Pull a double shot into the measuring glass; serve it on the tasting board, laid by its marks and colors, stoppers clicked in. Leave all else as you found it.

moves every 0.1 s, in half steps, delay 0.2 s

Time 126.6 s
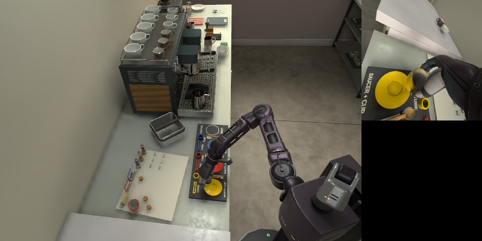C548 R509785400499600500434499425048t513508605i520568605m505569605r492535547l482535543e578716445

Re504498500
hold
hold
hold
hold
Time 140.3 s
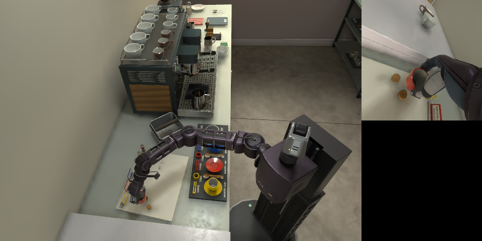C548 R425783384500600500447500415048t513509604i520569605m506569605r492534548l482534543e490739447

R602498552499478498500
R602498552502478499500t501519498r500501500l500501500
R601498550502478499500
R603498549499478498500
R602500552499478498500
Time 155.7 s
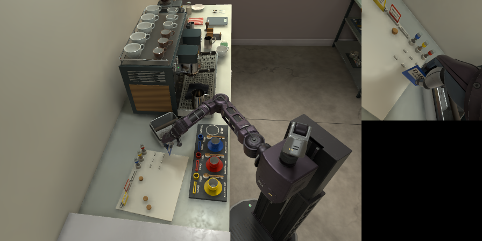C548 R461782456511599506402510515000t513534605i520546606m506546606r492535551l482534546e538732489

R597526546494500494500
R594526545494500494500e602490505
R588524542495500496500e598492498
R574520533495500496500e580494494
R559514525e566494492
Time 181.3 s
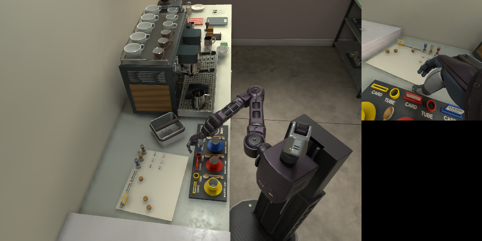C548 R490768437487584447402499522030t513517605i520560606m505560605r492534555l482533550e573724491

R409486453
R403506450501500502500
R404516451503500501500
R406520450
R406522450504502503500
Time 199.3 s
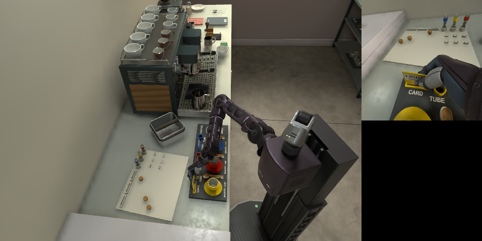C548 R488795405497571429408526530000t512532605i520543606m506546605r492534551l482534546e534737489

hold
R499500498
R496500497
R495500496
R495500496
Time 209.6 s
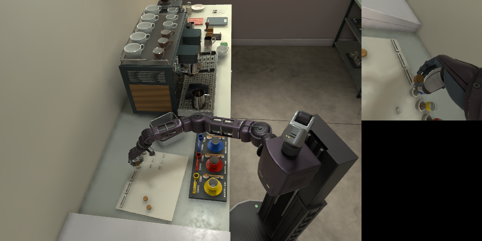C548 R412777433500600500403500474018t513524604i520555605m505555605r492534548l482534543e499733455

R494502578500518500500
R497512554501512502500r499501499
R501510527501506502500
hold
hold
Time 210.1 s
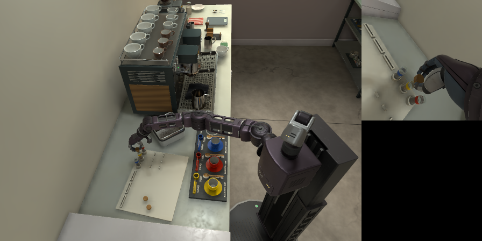C548 R410778451500600499401500487018t513524604i520555605m505555605r491536547l482535543e500732457

hold
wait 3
R504508498
R504516500503500501500
R504518500
R504516500
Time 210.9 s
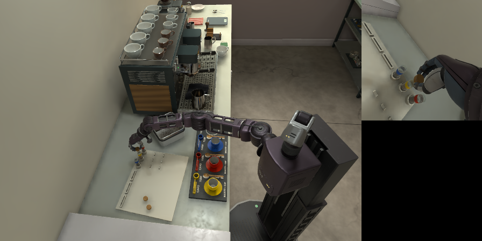C548 R410779451500600500401500488018t513524604i520555605m505555605r491536547l482535543e500733457

R504516500
R504512498
R504506498
hold
hold
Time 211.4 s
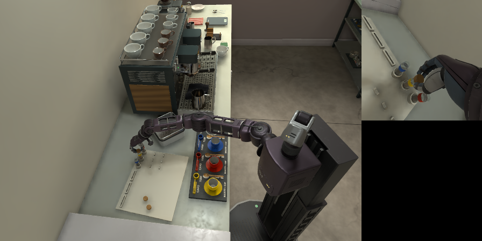C548 R411783451500600501401500488018t513524604i520555605m505555605r491536547l482535543e500735457

hold
Rt501507498i499497499m500496499
Rt500499500i500500501m500499500
Rt500498500i500502500m500502500
Rt500496500i500504500m500504500
Rt500496500i500505500m500505500
Ri500503500
Rt500497500r500500502l500500502
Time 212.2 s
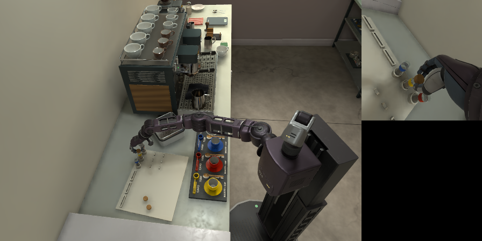C548 R411784452500600501401500488026t513520604i520559605m505559605r491536547l482535543e500735457

Ri500501500m500501500r500499503l500499503
R501494497r500499506l501498505
R499490498r500499505l500499503
R499482498l500500503
R501472497l500500502
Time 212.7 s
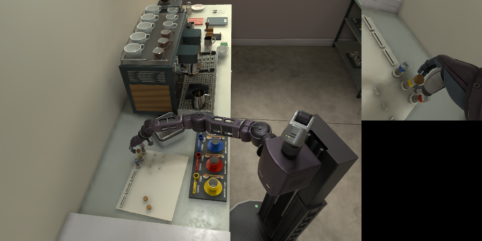C548 R410783451500600501401500487031t513517604i520561605m505561605r491534552l482533547e500735456

R505470497r500500502
R509476500
R519486501i500501500l501500501e515490528
R530494502
R530502502
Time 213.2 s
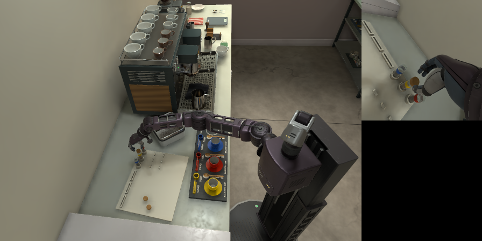C548 R411778451500600501401500488031t513517604i520561605m505561605r491534555l482533549e501732459

R521512500
R510518497
R504520498r500499500
R502522499
R504532500m501501501
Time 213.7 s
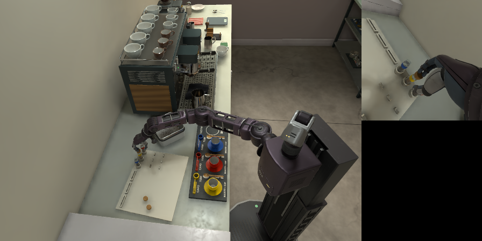C548 R415780452499600501401499488031t513517604i520561605m505561605r491534555l482533550e505733465

R503536501i500501501m501502501
R503536501
Rm501503502
Rm501503502
Ri499502502m501504502
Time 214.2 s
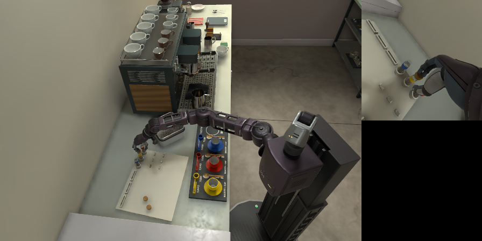C548 R416781451496600500401496488030t513517604i520561604m505560604r491533555l482533550e505734465

R501524502m501504503
R501504502
R501490502
R499482498m500502501
R491480496
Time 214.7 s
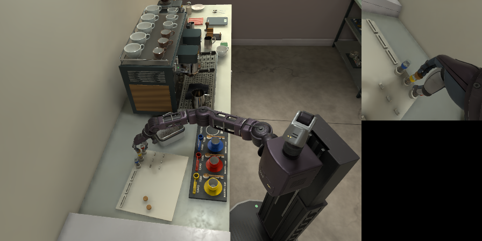C548 R416780452498600500401499488033t513517604i520563606m506563606r491533555l482533550e505733465

R477484492i500499499m499499499
R473498492m500498499
R481514494m500498499
R493520499
R501522502
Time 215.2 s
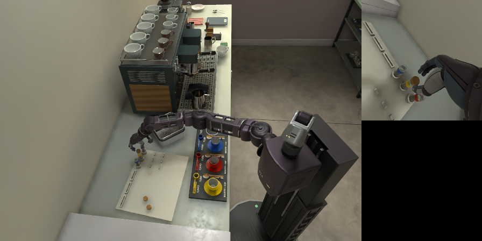C548 R410779451500600501401500487032t513517604i519562605m506562606r491533555l482533550e500733457

R504518498
R505512497
R504506498
hold
hold
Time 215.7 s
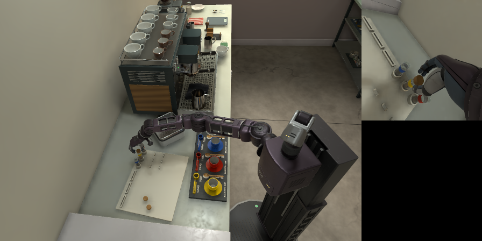C548 R410783451500600501401500487032t513517604i519562605m506562606r491533555l482533550e500735456

hold
Rt500511500i501488500m500488500
hold
Rt500504500i500495500m500496499
Rt501505498i499500499m499499498
Rt501512496i499499498m499497497r500500498l500500498
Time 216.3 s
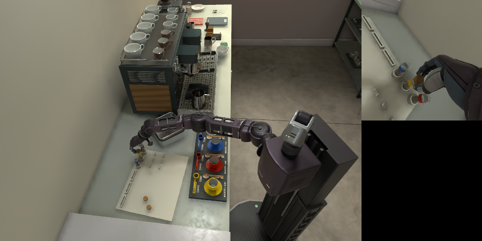C548 R410783451500600501401500488020t512522605i521554606m506555606r491533555l482533550e500735456

Rt501515495i499495498m499494497
Rt501512496r500500497l501500498
Rt500512497i499492498m500492497l501500498
Rr500500498
Ri499493498r500500498l500500498
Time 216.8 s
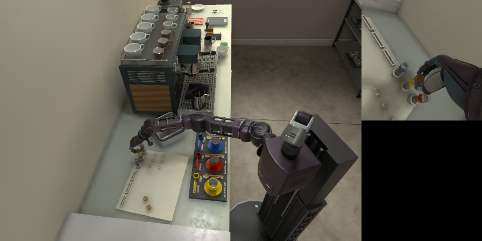C548 R410784451500600501401500488018t513525604i520555605m505556605r491533552l482533547e500735456

Rm500493498r500500498l500500498
R504496498
R504480498t500513496r500501498l500501498
R504458498
R514442492500496500500
R533438485500490500500r500501498l500501499
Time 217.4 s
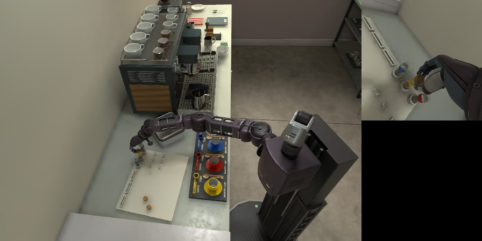C548 R410781451500600501401500488018t512524604i520554605m505555605r492534549l482534544e500733457

R556448477500480500500e542478566
R578468468500472500500
R593486462499466498500
R599494456499464498500
R603498455499462498500
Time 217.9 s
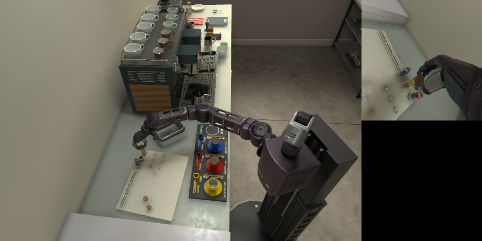C548 R423769446499600501404499472018t512524604i520554605m505556605r492535547l482535543e511729473

R604500454499462498500
R603502455499462498500
R603500455499462498500
R601500455499462498500
R603500455499462498500
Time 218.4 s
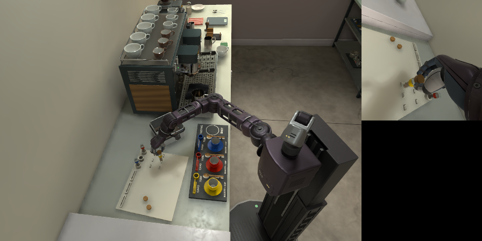C548 R449769435499600501419500442018t512524604i520554605m505556605r492535547l482535543e525727485

R601502455499462498500
R600502454498462496500
R600504454498462496500
R600506454499462498500
R584514462499468498500
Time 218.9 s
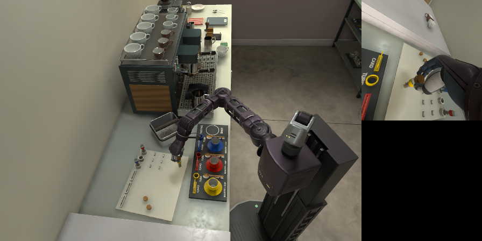C548 R475769424499600500442500418018t512524604i520554605m505556605r492535547l482535543e535725491

R560520473499478498500
R534518484499488498500
hold
R503502496
hold
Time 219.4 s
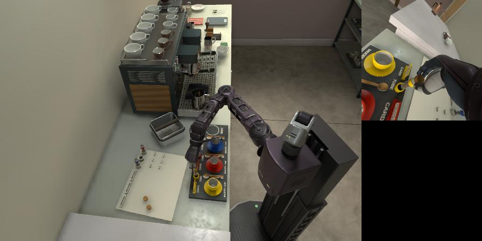C548 R492773417500600500460500408018t512524604i520554605m505556605r492535547l482535543e538724492

hold
hold
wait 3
R498500496
hold
hold
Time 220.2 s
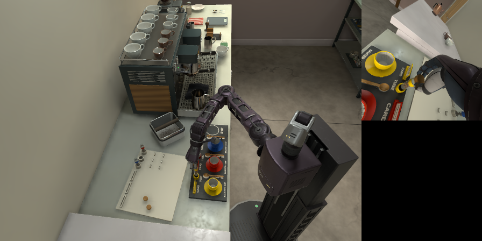C548 R491773417500600500460500408018t512524604i520554605m505556605r492535547l482535543e538724492

R501500497
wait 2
R502508499501500502500
R505518502500500504500
R505522502
R504522500
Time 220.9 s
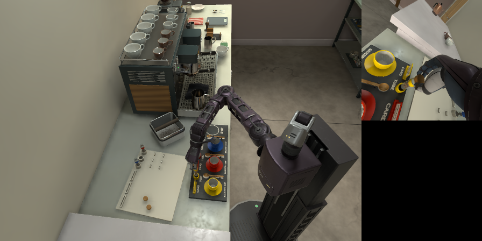C548 R491775417498600500460499408018t512524604i520554605m505556605r492535547l482535543e538724492

R502520499
R501520497
R501520497
R502520499
R502514499
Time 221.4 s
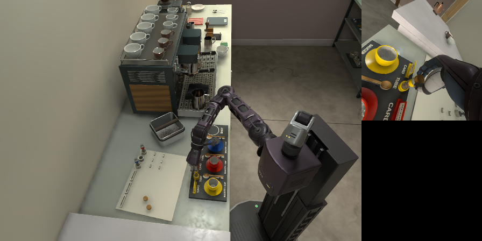C548 R492781417498600500461499408018t512524604i520554605m505556605r492535547l482535543e538725492

hold
hold
Rt500512497i499495499m500494498r500501500
R499500498t500505499i499498500m500497499
Rt500499500i500501500m500501500r500499500
Rt500497500i500502500m500503500r500499500
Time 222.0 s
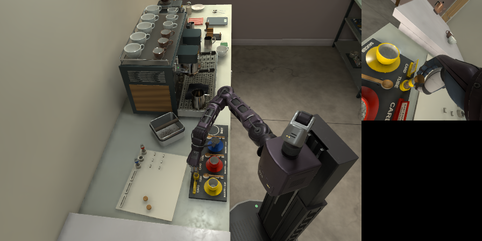C548 R492783418498600500460499408019t512524604i520555605m505556605r492535547l482535543e538725492

Rt500496500i500504500m500504500
Rt500487500i500513500m500513500r500500502l500499502
Rt500489500m500511500r500501504l500499503
Ri500508500m500507500r500499504l501498503
Rl501499504
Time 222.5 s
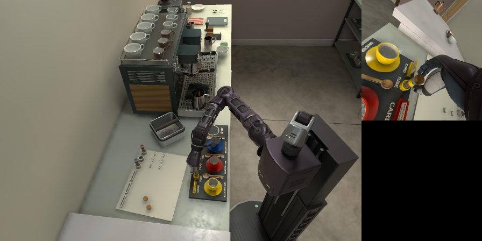C548 R492783418498600500460499408041t512513604i520566605m505567606r492535549l482534544e538725492

Rt501499500r500500502
Rr500500502l500500503
hold
R501498497r500500502
R500480496l500500501
R495454496r500500502
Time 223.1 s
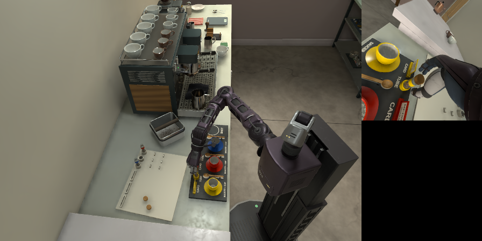C548 R492783418498600500460499408046t513510604i520568605m505568605r492534554l482533549e538725492

R469454485500502500500
R433472468500506500500e442518472
R407500457502510499500e420526456
R399520454502512499500e417528447
R401532455500512500500
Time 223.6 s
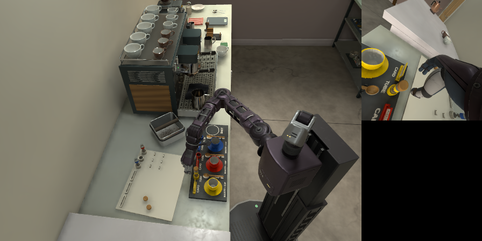C548 R480775412498600500457499410046t513510604i520568605m505568605r492534556l482533550e528728487

R404534456500510500500
R404536456500510500500
R401538455501512502500
R401538455501512502500
R401536455501510502500
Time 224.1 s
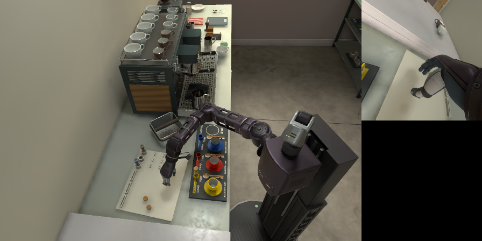C548 R454784400500600500448500414046t513510604i520568605m505568605r492534556l482533550e509736469

R402536457501510502500
R402534457501512502500
R417530463501510502500
R437524470501508502500
R462516484
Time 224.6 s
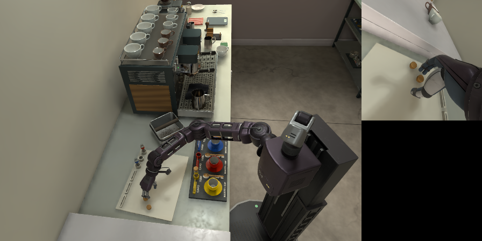C548 R428793389501600500441501419046t513510604i520568605m505568605r492534556l482533550e496742443

hold
hold
hold
R502500499
hold
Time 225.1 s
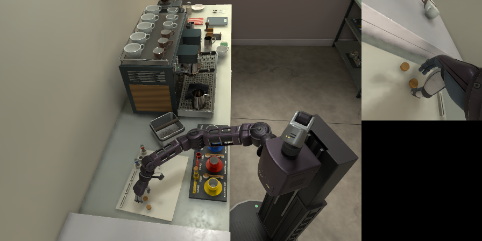C548 R423795387501600500439501421046t513510604i520568605m505568605r492534556l482533550e495743436

hold
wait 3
R504498500
hold
hold
hold
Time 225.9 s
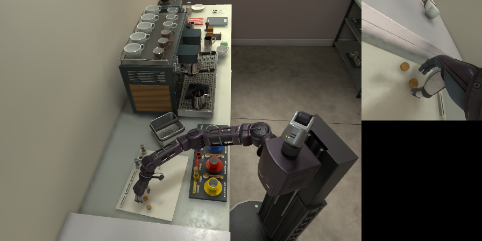C548 R423795387500600500439501421046t513510604i520568605m505568605r492534556l482533550e495743436

R503510501500502500500t500506500i500495500m500495500
R502522504498502501500
R501526502i500495500m500495500
R502522499i500499500m500498500
R504516498t500507499i500496499m500496499r500500499l500500499
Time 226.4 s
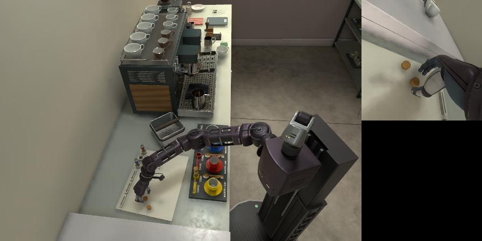C548 R423799388500600500438500421037t513515604i520564605m505564605r492534556l482533550e495745435

R504510498t500501500i500498500m500498500r499500500l501500500
R502504499t500506499i500496499m500496499r500500499l500500499
Rt500497500i500501500m501501500r500500501l500500501
hold
Rt500496501
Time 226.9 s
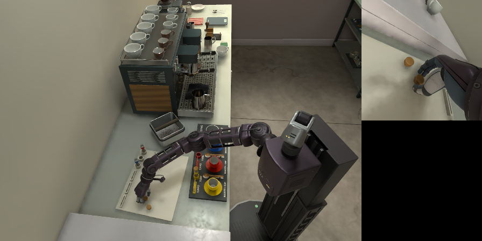C548 R423802388500600500438500421028t513520604i520560605m505560605r492534555l482533549e495747434

Rt500505501i500495501m500495501
Rt500511500i500489500m500489500
Rt500512500i500489500m500489500
Rt500505499i500498499m500498499r500500499l500500499
Rt501510497i499499499m499497498r500500498l500500498
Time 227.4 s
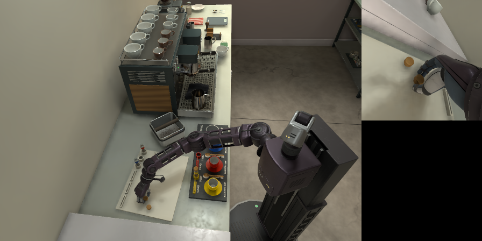C548 R423802388500600500438500421020t513522605i520555606m506556606r492534556l482533550e495746434

Rt501516495i499496498m499495497r500500497l501500498
Ri499494498m499493497l501500498
Ri499492498m500491497r500500498l501501498
Rr500500498
Rr500500498l500500498
